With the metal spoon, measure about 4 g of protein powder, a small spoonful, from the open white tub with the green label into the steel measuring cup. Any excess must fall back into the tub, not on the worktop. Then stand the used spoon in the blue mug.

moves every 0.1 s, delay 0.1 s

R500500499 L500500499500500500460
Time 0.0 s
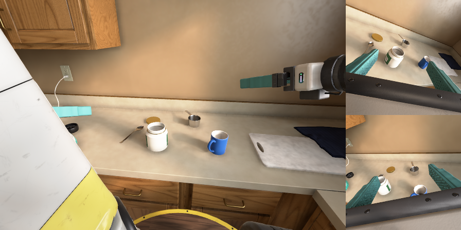C527 R561531351468532589594500534110e554512207 L432553349556531577583470452110e463490263

L500501501501501502460
L500503504502502506460
L501507509505504511500
L502512514507507518460
L502518521510511525460
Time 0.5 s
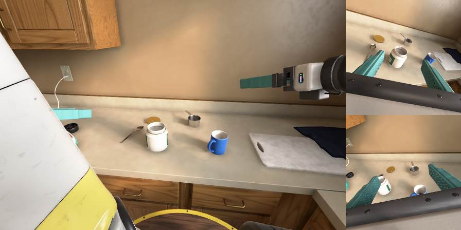C527 R561531351468532589594500534110e554512207 L433558355555537575582494443070e462490264

L502522527513514532470
L502525531514517536500
L502525532515519538500
L502526533515521538500
L502526533514523537500
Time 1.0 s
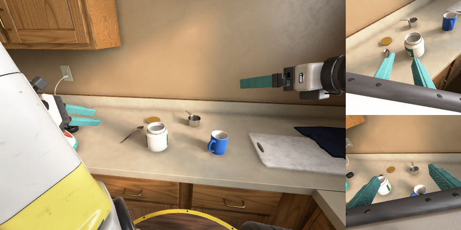C527 R561531351468532589594500534110e554512207 L434571371551552569545552427040e454490273

L502526533514525537500
L502527533513526537500
L502526534513527536500
L502526533512529534500
L502526533511530533500
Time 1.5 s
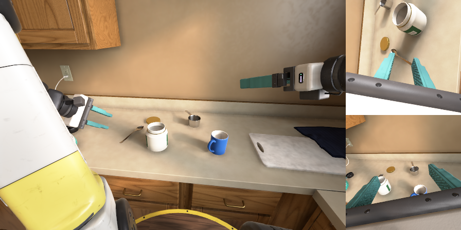C527 R561531351468532589594500534110e554512207 L435586390543568559463573442040e448491289

L502526532510531533500
L502526532509533532500
L502526532508534530500
L502527531507535528500
L503528531506536527500
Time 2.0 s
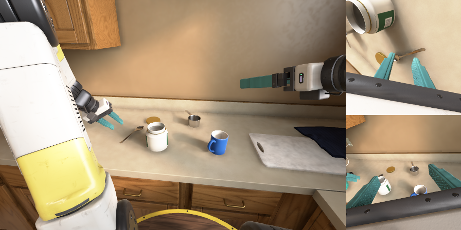C527 R561531351468532589594500534110e554512207 L436601408533582547408538498040e445496310

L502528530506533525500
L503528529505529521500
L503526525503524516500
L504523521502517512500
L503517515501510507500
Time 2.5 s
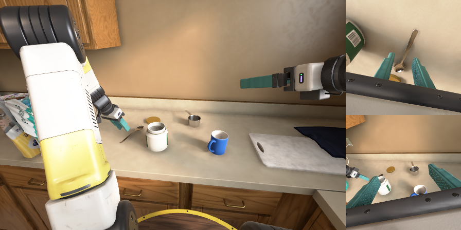C527 R561531351468532589594500534110e554512207 L438616424524590538412503548040e444505329

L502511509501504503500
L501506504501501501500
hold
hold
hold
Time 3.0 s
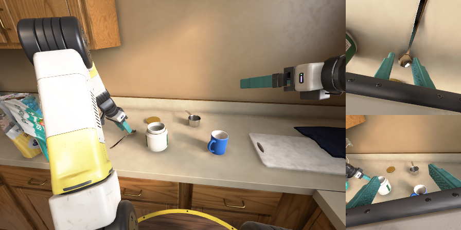C527 R561531350468532589594500534110e554513206 L438620426523590537414500552040e444507332

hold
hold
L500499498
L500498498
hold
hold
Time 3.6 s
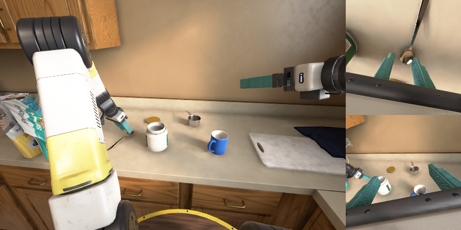C527 R561531351468532589594500534110e554512207 L438619426523590538414500552040e444507332

L499500498
L495500492
L489501485
L481503477
L476506471
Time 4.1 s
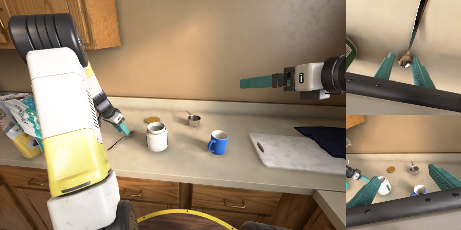C527 R561531351468532589594500534110e554512207 L433621420523590538414500552040e441506328

L482512477
L491516489
L498517499
L502515503
L503510503
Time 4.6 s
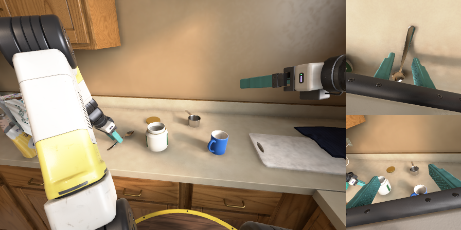C527 R561531351468533589594500534110e554512207 L429629415523590537414500552040e436508329

L502505501
L501502499
hold
hold
L500499499500499500460
hold
